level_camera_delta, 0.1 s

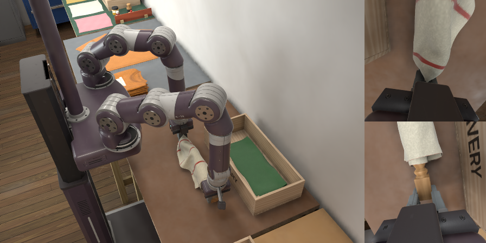R 53 1082 781, -7 97 21, 95 0 31, 31. L -65 1090 1105, 1 100 0, -94 1 -35, 9. Base. Camera 1923, -4 66 75, 100 6 0

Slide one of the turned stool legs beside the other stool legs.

R497494513494500498495 L500493500500500500498 B500500500
